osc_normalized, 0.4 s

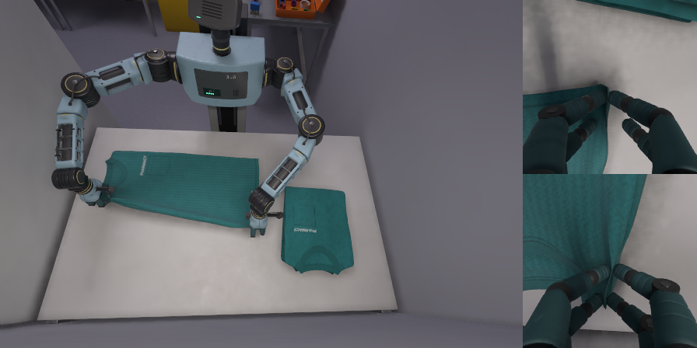R 504 -459 58, -7 0 -100, 100 0 -7, 1, tips 19 -6 130, 19 11 131, -19 2 130, -19 -14 130. L 615 151 39, 19 0 -98, 98 0 19, 0, tips 19 5 129, 19 -11 130, -19 -23 131, -19 22 131. Base. Camera 859 75 1056, -43 9 -90, 1 100 9

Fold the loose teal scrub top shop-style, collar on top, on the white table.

[0.016, 0.000, -0.014, 0.000, 0.000, 0.000, 1.00, 0.000, 0.000, 0.000, 0.000, 0.000, 0.000, 0.000, 0.000, 0.000, 0.000, 0.000, 0.000, 0.016, 0.002, -0.020, 0.000, 0.000, 0.000, 1.00, 0.000, 0.000, 0.000, 0.000, 0.000, 0.000, 0.000, 0.000, 0.000, 0.000, 0.000, 0.000, 0.000, 0.000, 0.000]
